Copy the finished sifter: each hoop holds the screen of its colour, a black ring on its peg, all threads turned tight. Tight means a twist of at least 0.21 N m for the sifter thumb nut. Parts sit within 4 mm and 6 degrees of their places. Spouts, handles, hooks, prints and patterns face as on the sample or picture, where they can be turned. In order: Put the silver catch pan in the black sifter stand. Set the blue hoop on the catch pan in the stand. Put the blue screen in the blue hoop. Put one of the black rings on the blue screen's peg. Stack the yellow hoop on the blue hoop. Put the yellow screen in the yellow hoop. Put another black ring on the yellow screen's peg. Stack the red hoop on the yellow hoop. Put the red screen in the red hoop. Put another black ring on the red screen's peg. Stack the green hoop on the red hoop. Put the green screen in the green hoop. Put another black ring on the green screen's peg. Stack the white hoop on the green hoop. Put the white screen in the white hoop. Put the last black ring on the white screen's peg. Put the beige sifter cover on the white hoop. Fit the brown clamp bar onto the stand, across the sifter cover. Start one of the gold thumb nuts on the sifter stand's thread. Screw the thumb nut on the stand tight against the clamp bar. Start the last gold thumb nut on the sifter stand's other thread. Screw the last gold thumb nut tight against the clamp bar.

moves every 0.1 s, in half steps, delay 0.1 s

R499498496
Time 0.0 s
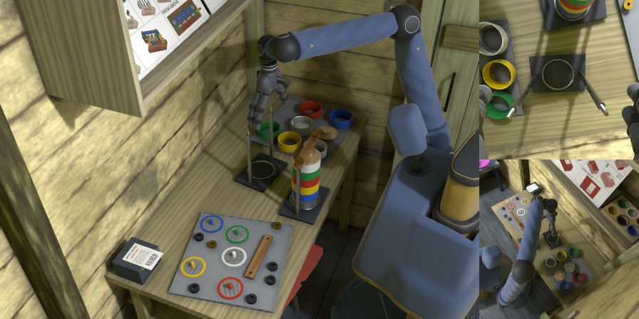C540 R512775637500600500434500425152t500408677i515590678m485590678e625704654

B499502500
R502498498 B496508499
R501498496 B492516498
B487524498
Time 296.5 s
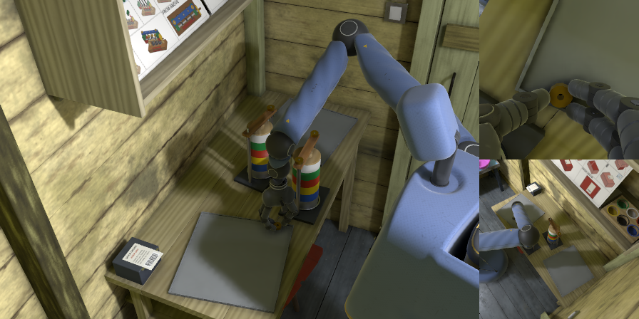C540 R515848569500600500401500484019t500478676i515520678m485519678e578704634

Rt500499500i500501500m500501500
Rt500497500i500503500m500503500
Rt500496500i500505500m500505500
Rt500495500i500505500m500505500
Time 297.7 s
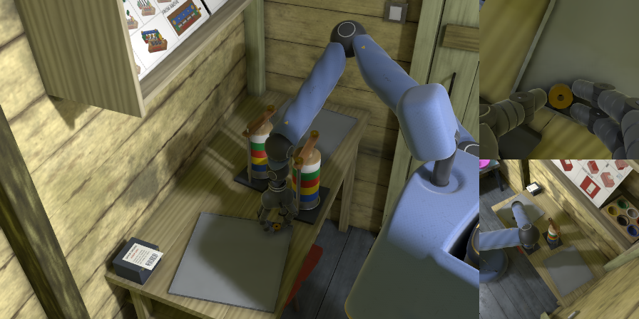C540 R514849568500600500401500484026t500475676i515524677m485524678e576704633

Rt500504500i500497500m500496500
Rt500504500m500496500
Rt500499500i500501500m500495500
Rt500502499i500499500m500499500
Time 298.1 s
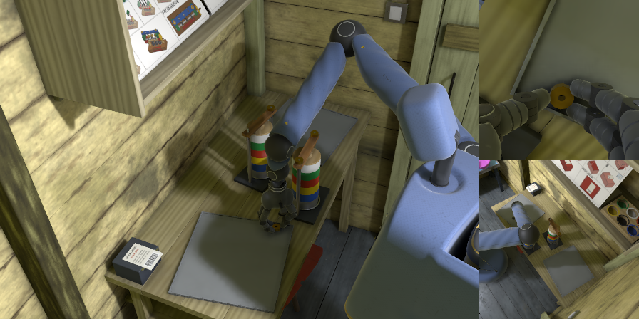C540 R514849568500600500401500484020t500478677i515522678m485520678e576704633

Rt500505498i500496499m500497499
Rt500508498
Rt500506498m500497498
Rt500506498i500496499m500496498
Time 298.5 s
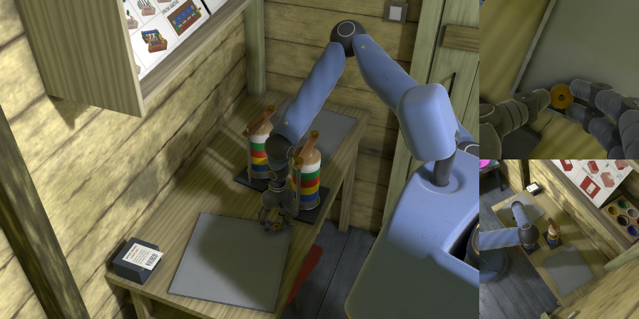C540 R514849568500600500401500484019t500479676i515521678m485519678e576704633

R499482496i500495499m500495498
R499462496500498500500t500506498
R500440498500490500500
R497422496500482500500e527448492
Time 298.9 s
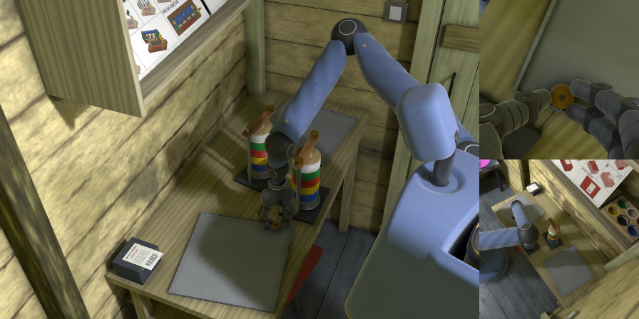C540 R514846568499600500401499484018t500479676i515521678m485519678e578702633

R493416497500474500500t500507498i500494498m500494499e525438485
R489418496500468500500t500508497i500493498m500494498
R487420497500464500500
R487424498502464500500m500494498
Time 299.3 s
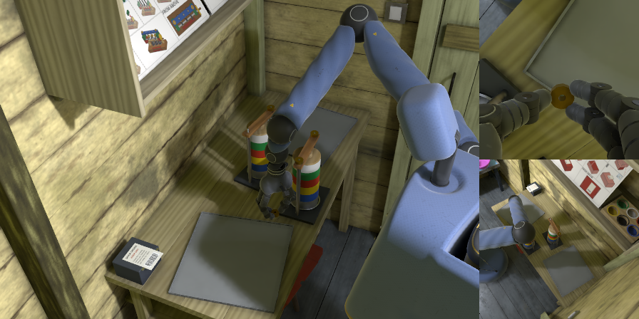C540 R513828567499600500406499465018t500480676i515521678m485519678e584688630

R487428498502464500500e519452482
R487430497500466498500e518452480
R489432496500466498500e518456480
R489434498500464500500e519462482
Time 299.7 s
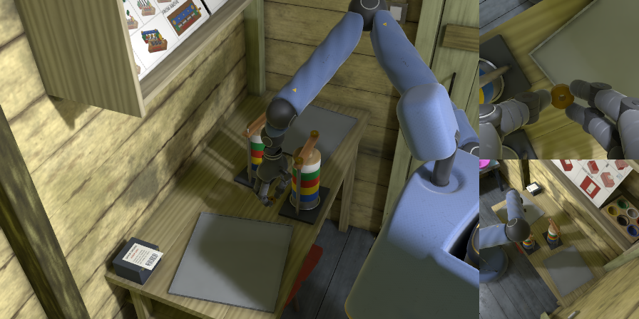C540 R510812568499600500419499441017t500480676i515521678m485519678e588677626

R488436500500464500500e519464484
R486438503502464500500e519464484
R485440505502464500500e517468482
R484440511500464500500e519468484
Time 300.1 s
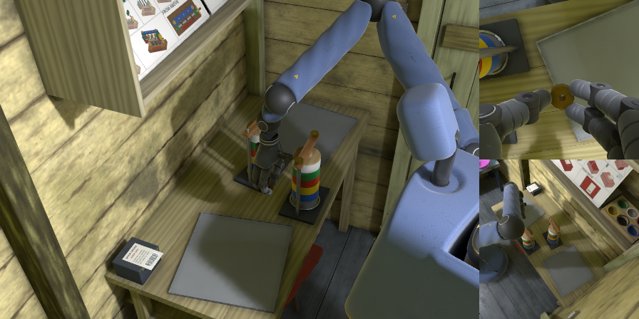C540 R508798568499600500439499421017t500480676i515521678m485519678e593668621

R483442518500466500500
R484448524500466500500
R482452532502464500500
R481458537502464500500
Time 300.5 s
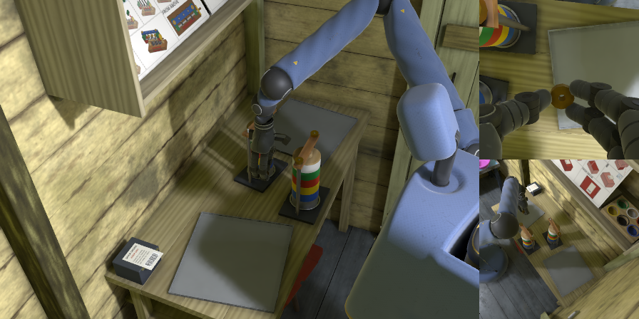C540 R504786572499600499463499407017t500480676i515521678m485519678e597661618

R480464543502466500500e512482487
R481472549502466500500e510484490
R482478551500464500500e507490494
R482482553500464500500e503494495
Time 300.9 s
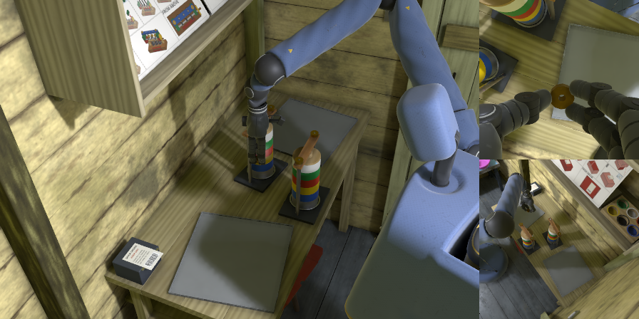C540 R500778583500600499490499401017t500480676i515521678m485519678e600656615

R483488557502464502500e501496496
R483494557502466502500e497498496
R483496559502466500500
R482496563502464500500
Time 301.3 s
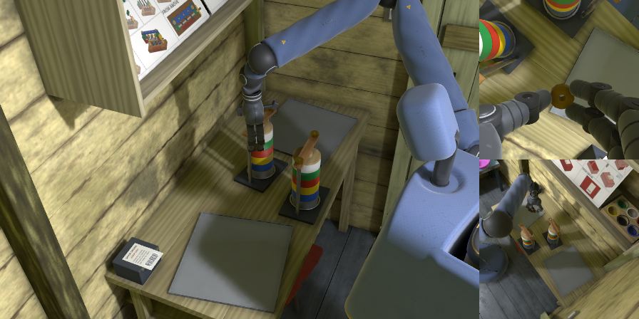C540 R496776596500600499517499401017t500480676i515521678m485519678e601655614

R481496565502464502500e491522516
R483498565502464502500e491532526
R481500569502464500500e486538529
R479500570502466500500e482532520
